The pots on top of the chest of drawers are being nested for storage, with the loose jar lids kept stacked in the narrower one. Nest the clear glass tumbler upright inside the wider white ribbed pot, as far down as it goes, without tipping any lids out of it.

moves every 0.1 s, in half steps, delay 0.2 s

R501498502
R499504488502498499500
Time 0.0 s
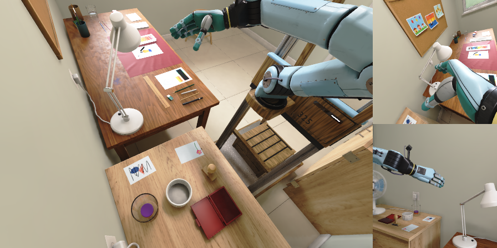C555 R505572388433552446437500578096t515488623i521606624m504606625r487607622l472604602e601538311

R495512467503494498500
R488524438505488497500
R481536414508484494500
R479544396511482495500
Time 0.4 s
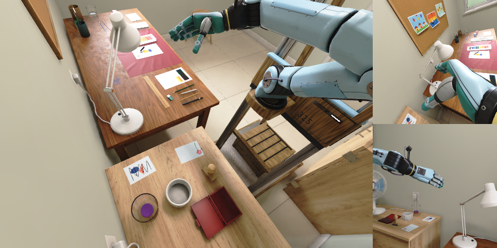C555 R504574385435553445435500576096t515488623i521606624m504606625r487607622l472604602e601539310

R476548386511482495500
R477548383510482493500
R474548382510482493500
R476548381510480493500
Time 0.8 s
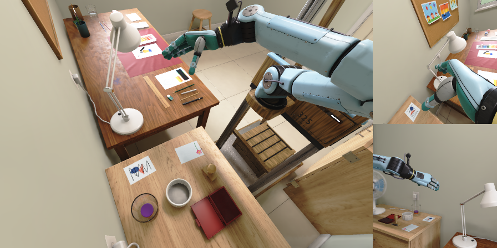C555 R500582366443558442428498569096t515488623i521606624m504606625r487607622l472604602e606548303

R474550382510480493500
R476548381508480494500
R474548382508482494500e520554472
R476548381509482496500e517556474
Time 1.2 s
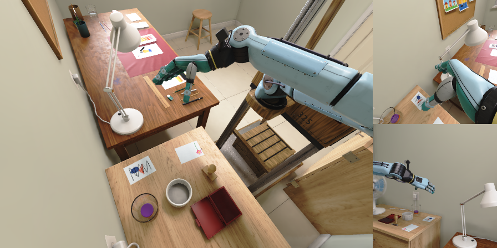C555 R495591345453565440420497559096t515488623i521606624m504606625r487607622l472604602e612558297

R476550381511480495500e510554476
R476548381510480493500e507546481
R474548382510482493500
R474550382510482493500
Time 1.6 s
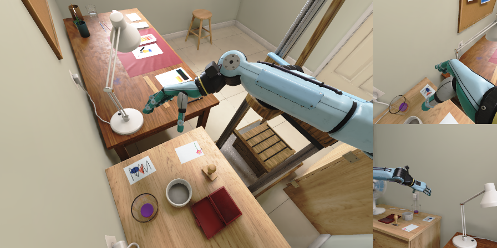C555 R491601323463570439413496549096t515488623i521606624m504606625r487607622l472604602e615567292

R475552384511482495500
R476558389510480493500e486544483
R476566393508480494500
R480568410508482494500
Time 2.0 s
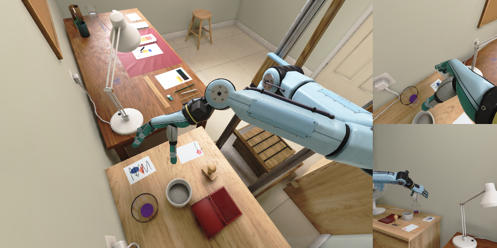C555 R486610302473575440408497539096t515488623i521606624m504606625r487607622l472604602e615574289

R485564431509482496500
R490548456509484496500
R494532477507486496500
R499516491505490497500
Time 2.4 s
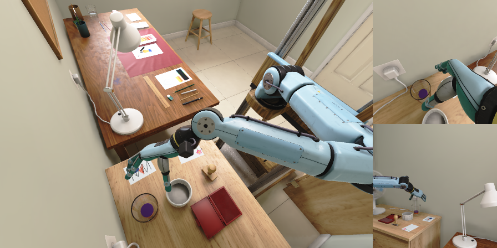C555 R483623286482580442404499528096t515488623i521606624m504606625r487607622l472604602e612582287

hold
hold
hold
hold
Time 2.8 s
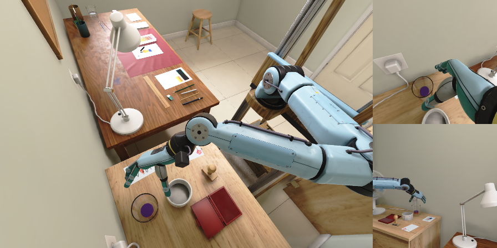C555 R482626284487582444402500522096t515488623i521606624m504606625r487607622l472604602e609584286

hold
R501496504
R502494506
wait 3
R501508494
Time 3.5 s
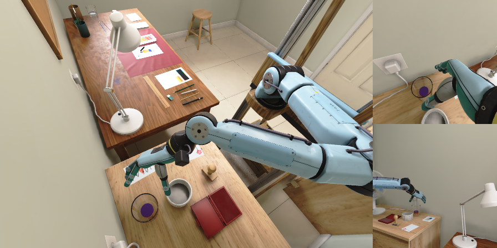C555 R482626284487582444403500522096t515488623i521606624m504606625r487607622l472604602e609583286

R498520487e501522494
R497534478e500530493
R494544473e499538491
R493552468e499540491
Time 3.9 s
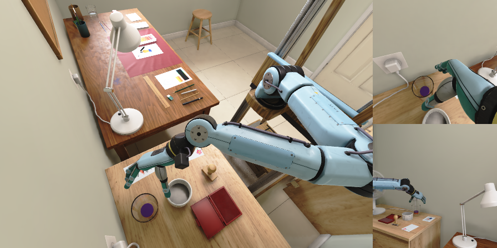C555 R482628283487582444402500522096t515488623i521606624m504606625r487607622l472604602e609584286

R494554466e497542492
R494550470e500540493
R496540476t500502501i500499501m500498500r500498500l500499501
R498530482t500505501i500495501m500495500r500495500l500497502
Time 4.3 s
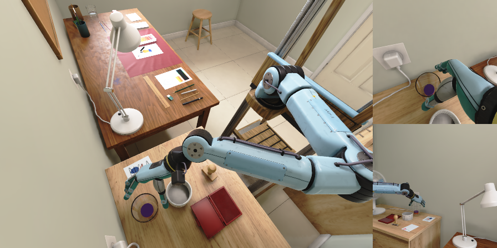C555 R481638277487582444402500522096t515488623i521606624m504606625r487607622l472604602e608591284

R499518488t500504501i500495501m500495500r500495500
R499508496t500505501i500494501m500495500r500495500l500497501
R500502500t500506500i500494500m500495500r500495500l500497502
Rm500495500r500495500l500499501
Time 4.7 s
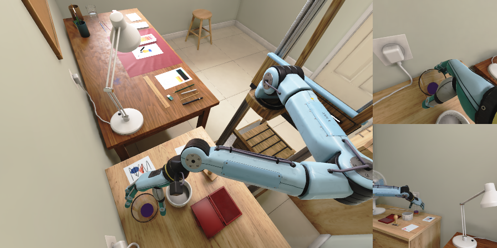C555 R480643274487582444402500522093t515492624i521600625m504601625r488601622l472601604e608596284

Rt500504500i500496500m500495500r500495500l500501500
Rt500505500i500495500m500495500r500495500l500499501
Rt500505500i500495500m500495500r500495500l500496502
Rt500505500i500496500m500495500r500495500l500497502
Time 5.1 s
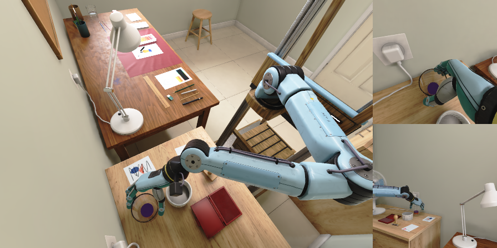C555 R480643273487582444403500522080t515499624i521594626m504595625r488595622l472600605e608596284

Rt499500500i500501500m500495500r500495500l501497501
Ri500501500m500495500r500495500l501496502
Rt500509500i500495500m500499500r500496500l500495502
Rt501526499i500487500m500494499l500495501
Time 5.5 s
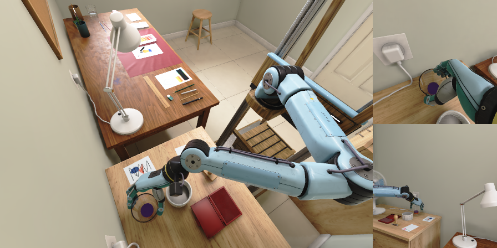C555 R480643273487582444403500522074t515502624i521592625m504590625r488588622l473593608e608596284

Rt502540495i500480500m500490499
Rt503542493i499478499m500488499l500498500
Ri499476498m500486498r500499500l500499500
Ri499475498m500485498r500498500
Rr500494500
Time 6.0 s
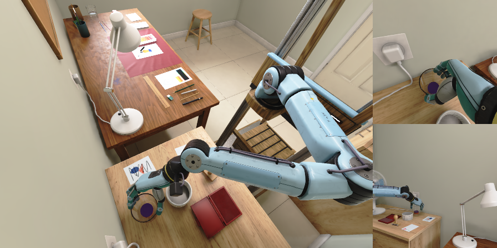C555 R480643273487582444402500522070t515506625i521591625m504591625r488586622l473587609e608596284

hold
R501496502
R503488501
R504474502
R505454504
R507436507e504462507
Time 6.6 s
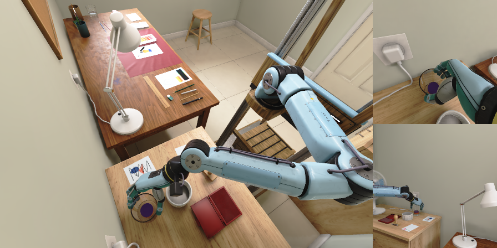C555 R480643273487582444402500522070t515506625i520590625m504590625r487584622l473587609e608596284

R522420514500498500500e518452509
R540418524500496500500e534450511
R566436537
R583464548
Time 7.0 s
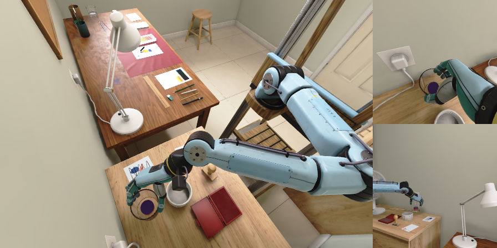C555 R482632275487582444402500522070t515506625i520590625m504590625r487584622l473587609e610590285

R591486552500496500500t501541492e575484512
R585496551
R569504542500496500500
R556508533
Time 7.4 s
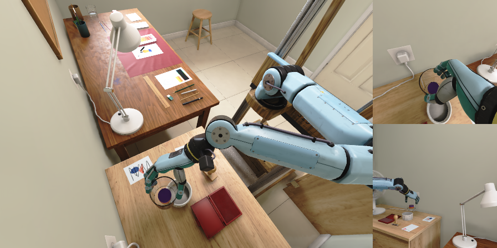C555 R496626282488582443402500520070t515506625i520590625m504590625r487584622l473587609e621583287

R535510520
R519508511
hold
R502500503
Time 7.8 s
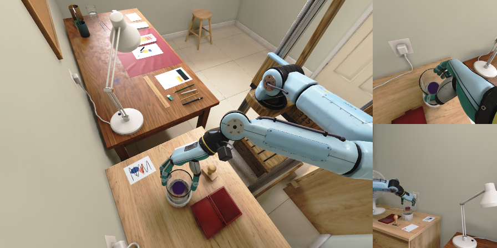C555 R505628287489582443402500519070t514506625i520590625m504590625r487584622l473587609e630583288

hold
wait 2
R499504503
R498514501
R498526501
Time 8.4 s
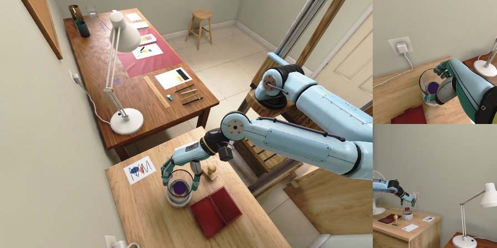C555 R506629288489582443402500518070t515506625i520590625m504590625r487584622l473587609e631584288

R498532501e494530492
R501536502e493534493
R501538502
R502536503
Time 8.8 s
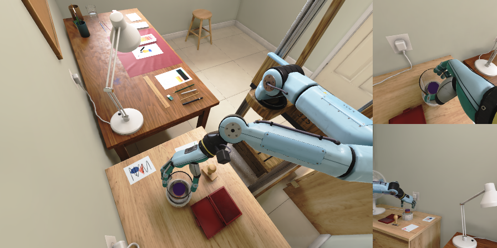C555 R505633287489582443402500518070t515506625i520590625m504590625r487584622l473587609e630587288

R502530503
R502520503
R501514502
hold
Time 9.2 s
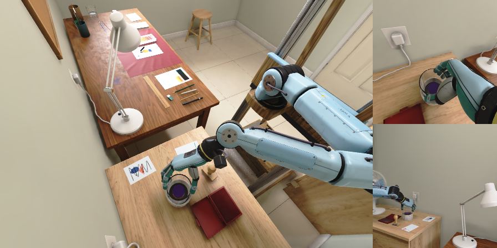C555 R505640288489582443402500518070t514506625i520590625m504590625r487584622l473587609e629592286

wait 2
Rt500521498i500487500m500493499r500498500
R500498500t499500500i499500500m500499500r499500500
R501496502t500499500i500501500m500501500r500501500l500501500
Ri500501500
Rt500501500i500501500m500501500r501502500l500501500
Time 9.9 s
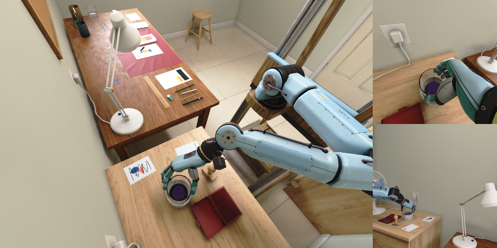C555 R505642288489582443402500518073t515503624i520591625m504591625r487584622l473587609e629593286

Rt500501500i500501500m500501500r500502500l500501500
Rt500496500i500505500m500505500r500505500l500505499
R501496502t500490500i500508500m500508500r500511500l500510496
R503488508t500488499m500510500r500513500l500512495
R503476515t501490499i500505500m500510500r500514500l499510495
R505460525t501494499i500505499r500508500l499507496
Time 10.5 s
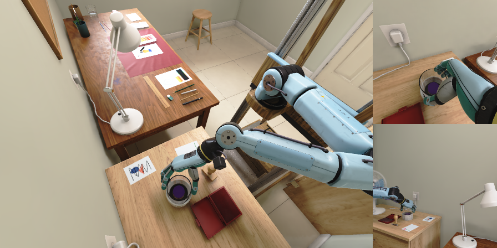C555 R505641288489582443402500518084t515498625i521598625m504597625r487591622l473594608e629593286

R506446534r500506500l499504498e496462508
R508428548e495450511
R511416555e494438516
R511412555e493432519
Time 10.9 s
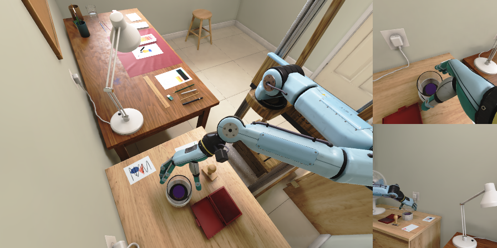C555 R506635291489582443402500518096t515488623i521604625m504606625r487605622l472601604e629588287

R510420551e496436519
R508434540e495448518
R505450533e494462513
R505470521e496480508
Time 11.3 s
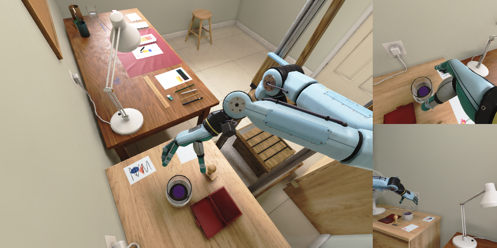C555 R508621300489582443402500518096t516488623i521603625m504607625r487607622l472604602e629577290

hold
R502494503
hold
hold
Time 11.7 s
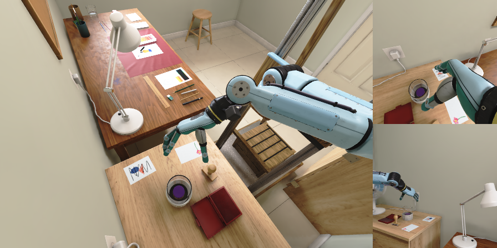C555 R508615305489582443402500518096t516488623i521603625m504607625r487607622l472604602e628572292

hold
hold
hold
hold
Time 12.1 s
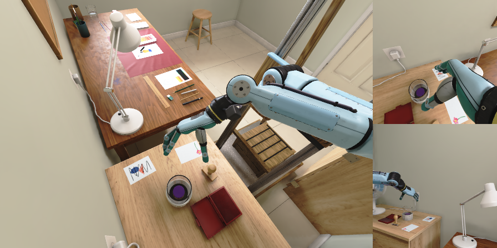C555 R509614305489582443402500518096t516488623i521603625m504607625r487607622l472604602e628572292

hold
hold
hold
hold
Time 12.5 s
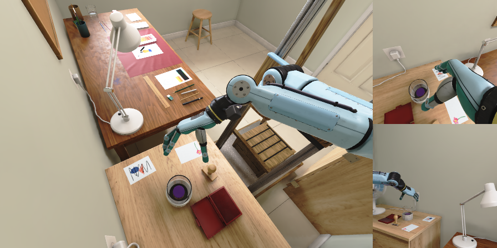C555 R509614305489582443402500518096t516488623i521603625m504607625r487607622l472604602e628572292

hold
hold
hold
hold
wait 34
done
